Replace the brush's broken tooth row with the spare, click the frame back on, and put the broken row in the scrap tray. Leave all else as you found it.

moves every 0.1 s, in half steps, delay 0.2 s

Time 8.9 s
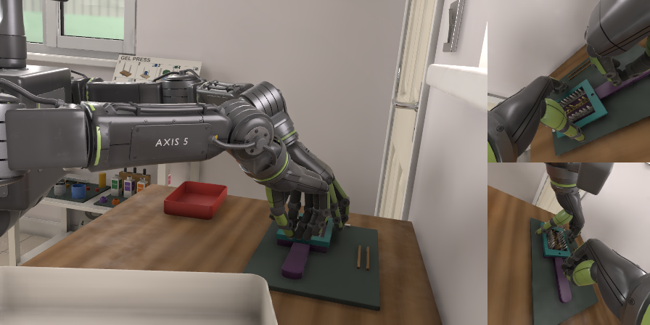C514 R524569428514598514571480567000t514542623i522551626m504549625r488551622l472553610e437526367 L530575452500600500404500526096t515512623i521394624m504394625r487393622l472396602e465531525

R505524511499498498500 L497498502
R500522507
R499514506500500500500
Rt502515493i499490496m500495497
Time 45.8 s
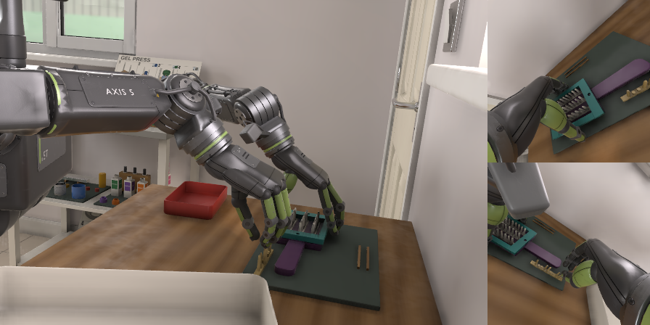C514 R509565414515599507596488475006t515536624i521558625m504557625r488558621l472560609e424517362 L529575454500600500405500530096t515513623i521395624m504394625r487393622l472396602e467531528

Lt500492501i500511500m500512500r500511500l501507504
Lt500499500i500496499m500499500r500503500l501499500
Lt500478502i500501501m500499500
Lt501458500i500514503m500505500r500502500
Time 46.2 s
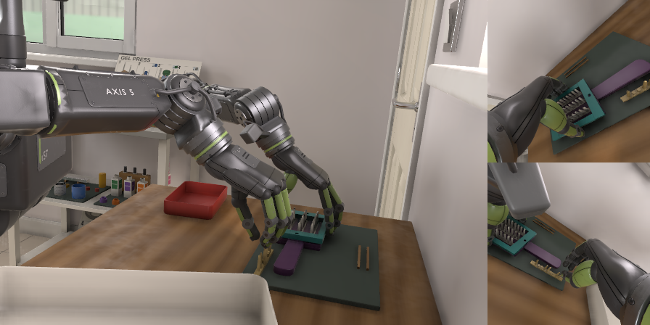C514 R509565414515599507596488475006t515536624i521558625m504557625r488558621l472560609e424517362 L529575454500600500405500530088t515507624i521404625m504404625r487404622l472405607e467531528

Lt502447494i499526503m500514500r501507501
L498500501t502451494i499527503m501515500r501509501
L499506503t502451492i499529503m501518500r501510501l499500500
L499516503t502450492
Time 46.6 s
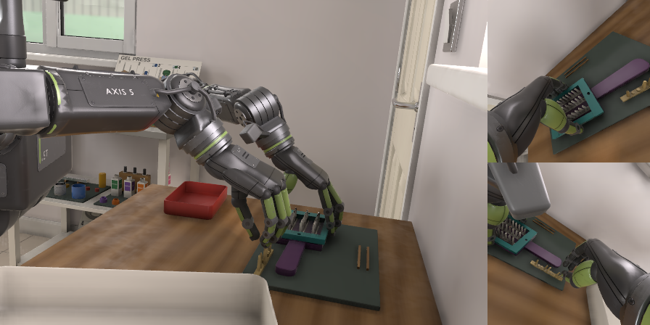C514 R509565414515599507596487475006t515536624i521558625m504557625r488558621l472560609e424517362 L528575453500600500405500530084t516499625i521400626m503400625r487401622l473404606e467531528

R498498501 L497526502
L497536502m500516499
L498544504t503449491i500528502m500515499r501507501
L498552504
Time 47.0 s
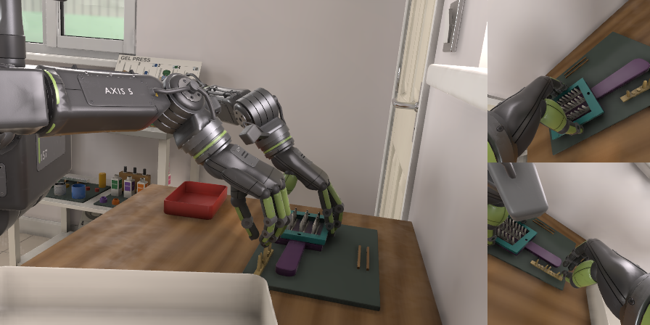C514 R508564414515599507596487475006t515536624i521558625m504557625r488558621l472560609e424517362 L529576453501600499405501530084t516500625i520400626m504401625r487401622l472406607e467532528

L499554503e501516497
L499554503e501516497
L499550503
L499536503
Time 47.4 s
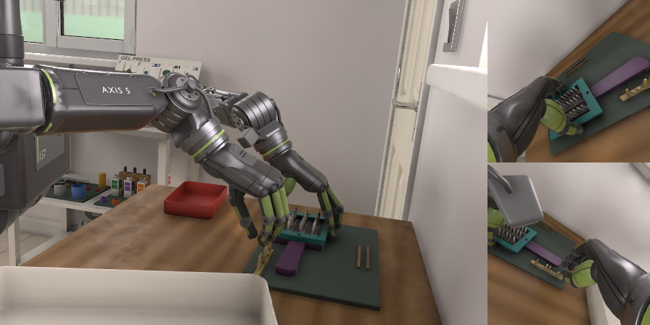C514 R508564414515599507596487475006t515536624i521558625m504557625r488558621l472560609e424518362 L529577453503600499405503530084t515500625i520401626m503401624r487401621l472406607e467532528

L499520503
L499506503
L498496504
L498492504
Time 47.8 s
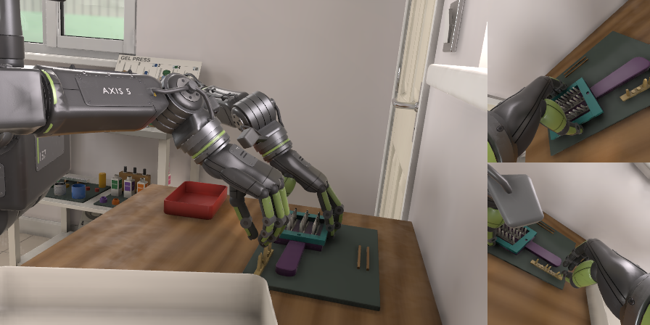C514 R509565414515599507596487475006t515536624i521558625m504557625r488558621l472560609e424517362 L529577453502600500405502530084t515500625i520401626m503401624r488401622l472405607e467532528

L497490502
L497488502
L497488502
hold
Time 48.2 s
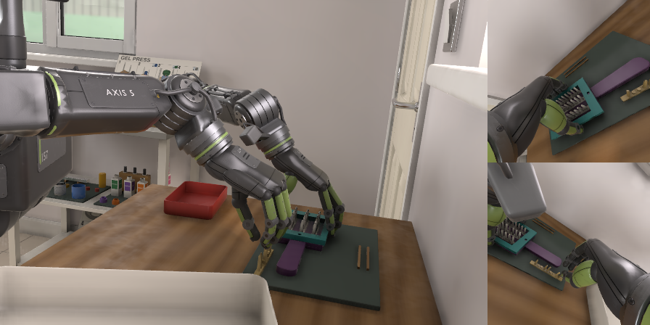C514 R509565414515599507596488475006t515536624i521558625m504557625r488558621l472560609e424517362 L529576453500600500405500530084t516500625i521401626m503401624r488401622l472405607e467531528

L498494501
hold
hold
hold
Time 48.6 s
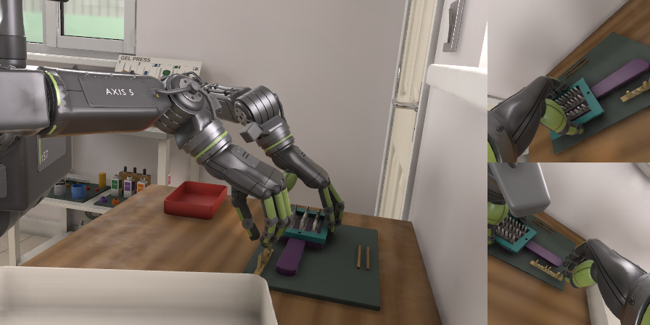C514 R509565414515599507596487475006t515536624i521558625m504557625r488558621l472560609e424517362 L529575453500600500405500530084t516500625i521401626m503401624r488401622l472405607e466531528

L497498502
L497504502t501448492
L499508503
L499506503
L497502502
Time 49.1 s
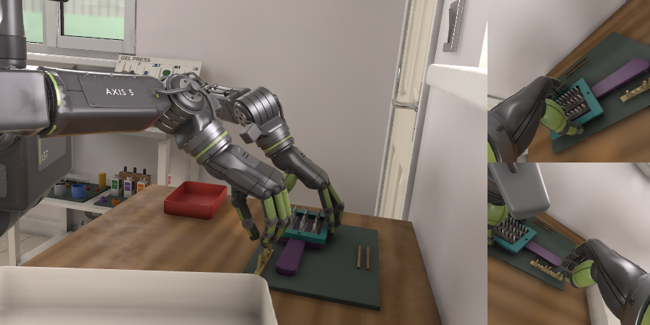C514 R509565414515599507596487475006t515536624i521558625m504557625r488558621l472560609e424517362 L529576454500600500405500530084t516500625i521401626m503401625r488401622l472405607e467531528

L497500502
hold
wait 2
Rt500497500i500503500m500503500r500503500l500503500 Lt500473500i500514503m500507501r500503500l500499500
L498498501t501500500i500501500m500501500r500500501l500499500
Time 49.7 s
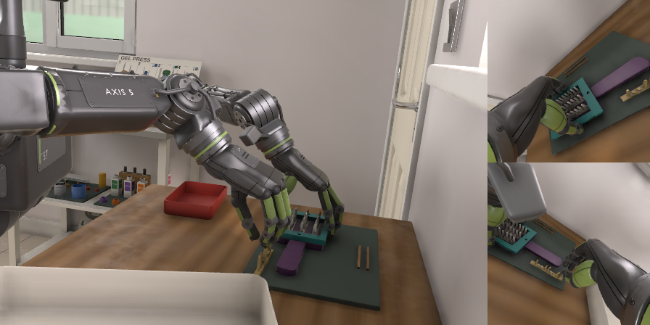C514 R509565414515599507596487475006t515536624i521558625m504557625r488558621l472560609e424517362 L529576454501600500405501530084t516500625i521401626m503401624r488401622l472405607e467532528

Ri500502500 Lt500502500i500499500m500498500r500498500l500498499
L497498502t500504500i500497499m500496500r500496500l500497499
Lt499508499i500496499m500492500r500493500l500492496
L498492504t499508498i500496499m500494500l500492496
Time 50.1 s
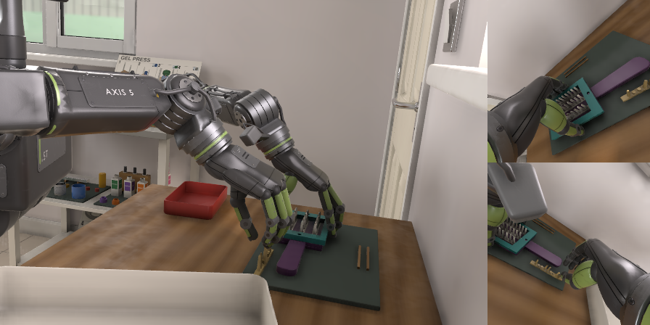C514 R509565414515599507596488475012t515534624i521560625m504560625r487561621l472562609e424517362 L529576453500600500405500530091t516504625i521397625m503399625r487399622l472404607e467532528

L500472507r500497500l500494497
L502450513m501500500
L503434522
R499498506 L502430535
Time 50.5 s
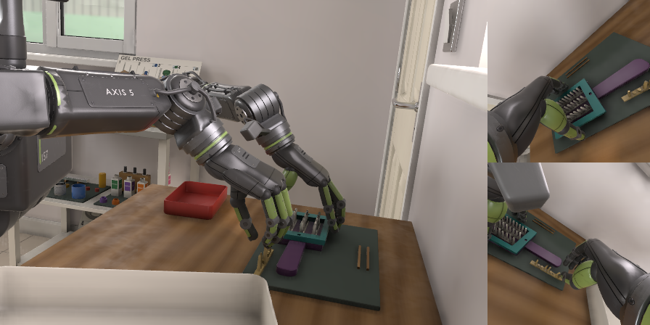C514 R509565414515599507596488475012t515534624i521560625m504560625r487561621l472563609e424517362 L529571455500600500405500530096t515511623i521395624m504393625r487393622l472396603e466529529

R503506522 L499438560i500499500e500466550
R509514539 L498450588e501470577
R510520537500498500500 L498458602
R507524524 L496462606
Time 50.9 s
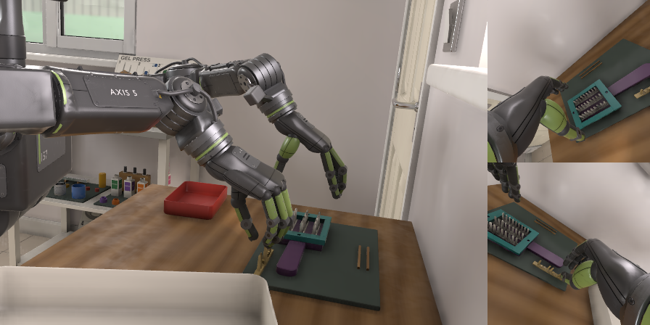C514 R510566418515599507596487475012t515534624i521560625m504560625r487561621l472563609e428516364 L529558467501600500405500530096t515512623i521394624m504393625r487393622l472396603e466522540

R501524509 L495462604
R497522502 L495462604
R496512501 L496464602e480488574
R498504501 L496468592
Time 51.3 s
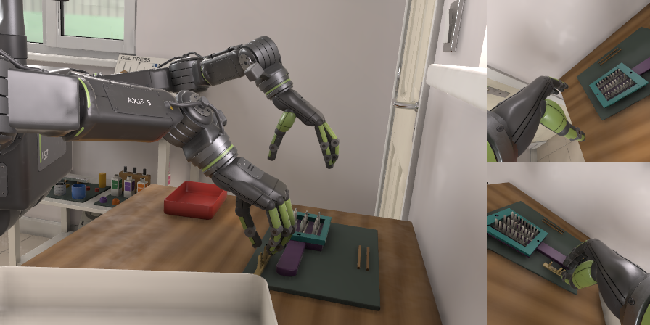C514 R511572421515599507596488475012t515534624i521560625m504560625r487561621l472563609e431517365 L529551489501600500405501530096t515512623i521394624m504393625r487393622l472396603e464521559

L497476567t500501500
L498484544
R498498501 L499490520
hold
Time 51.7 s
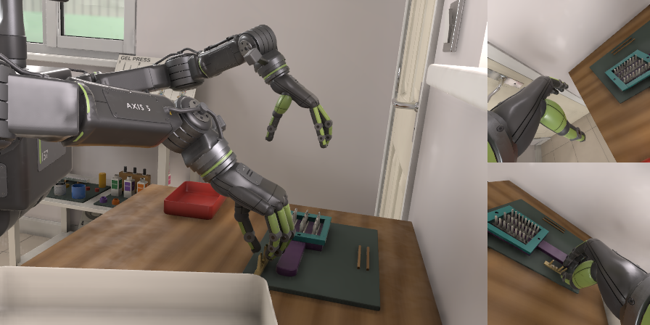C514 R511573421515599507596488476012t515534624i521560625m504560625r487561621l472563609e431517365 L529546504501600500405501530096t515513623i521394624m504393625r487393622l472396603e460519570

hold
hold
hold
hold
hold
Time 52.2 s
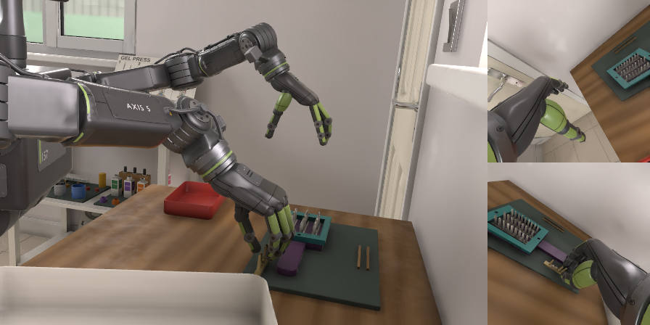C514 R511573421515599507596488475012t515534624i521560625m504560625r487561621l472563609e431517365 L529545505500600500405500530096t515513623i521394624m504393625r487393622l472396603e460519570

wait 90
Rt500504500i500496500m500495500r500495500l500495500
hold
Rt500504500i500495500m500495500r500495500l500495500
Rt500504500i500495500m500494500r500495500l501495500
Ri500495500m500495500r500495500l501495500
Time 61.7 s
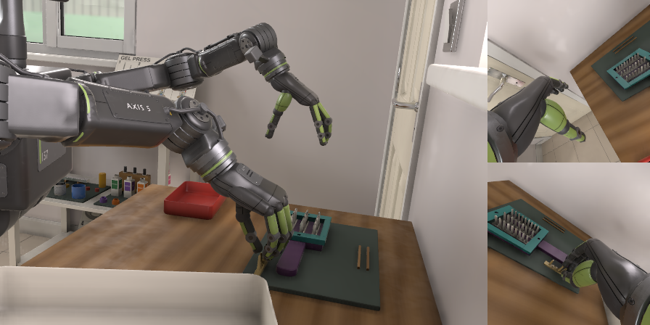C514 R511573421515599507596488475004t515537624i521556625m504556626r487556622l472558609e431517365 L529545505500600500405500530096t515513623i521394624m504393625r487393622l472396603e460519570

Rt500504500i500495500
Rt500503499i500498499m500500499r500497500l500496500
Rt501508497i499496498m500500499r500499499
Rt501513495i499494497m500498499r500498499
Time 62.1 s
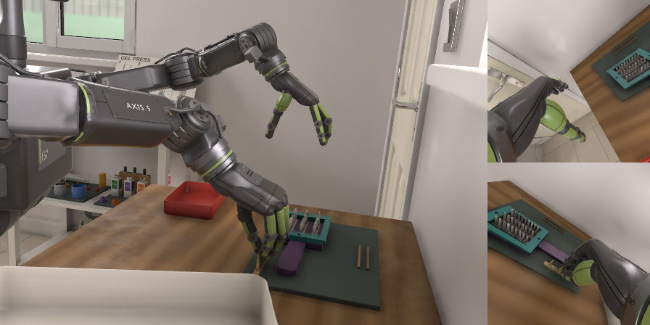C514 R511573421515599507596488475000t515538625i521553626m504551625r487552622l473552609e431517365 L529545505500600500405500530096t515513623i521394624m504393625r487393622l472396603e460519570

Rm500498499
Rt501512496i499491497m500497499l500498500
Rr501498499
hold
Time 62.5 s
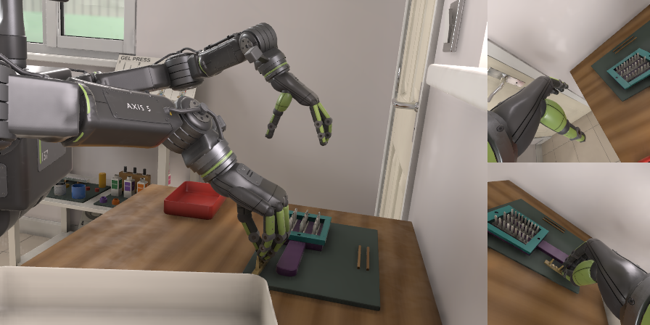C514 R511573421515599507596488475000t515541624i521554626m504549624r487552622l472550609e431517365 L529545505500600500405500530096t515513623i521394624m504393625r487393622l472396603e460519570

Rt501512496i500490496
Rm500498499
Rt501513495
hold
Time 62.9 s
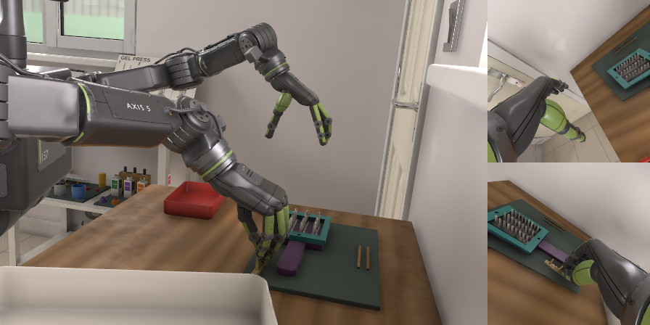C514 R511573421515599507596488475000t515540624i521553626m504548624r488552622l472549609e431517365 L529545505500600500405500530096t515513623i521394624m504393625r487393622l472396603e460519570

hold
R498488501
R498466501e495482503
R496442508
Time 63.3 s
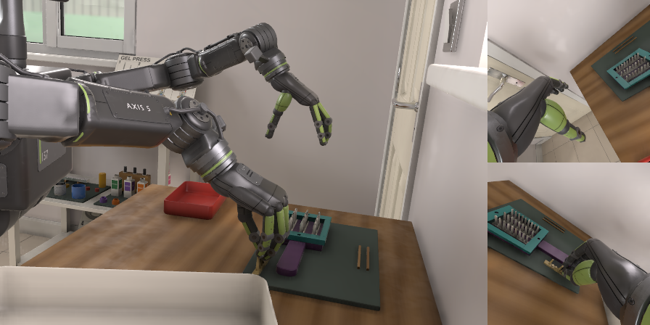C514 R511572421515599507596488475000t515541624i522554626m504548624r488552622l472549609e430517365 L529545505500600500405500530096t515513623i521394624m504393625r487393622l472396603e460519570

R488424522
R477430544 L498498504
R462460573499500503500
R451486593e536456543
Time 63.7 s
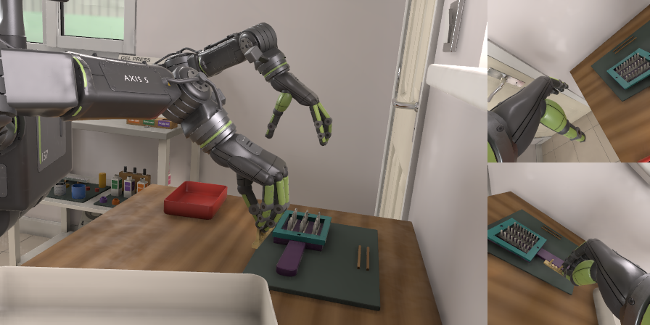C514 R509559425515599508596487475000t515541624i522554626m504548624r488552622l472549609e430511367 L529545505500600500405500530096t515513623i521394624m504393625r487393622l472396603e460519570

R448498599499500503500e540454553
R450498601501498504500e543454560
R447500600e544458569
R447498600e544458577
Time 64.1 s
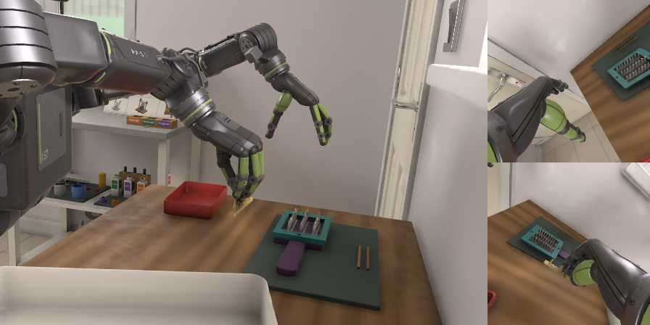C514 R498557446512599507597490476000t515541624i522554626m504548624r488552622l472549609e438501378 L529546505500600500405500530096t515513623i521394624m504393625r487393622l472396603e460519570

R447498600501500502500e542460585
R450498601501500504500e538462590
R450498598501498504500e533468593
R452498594e526472593
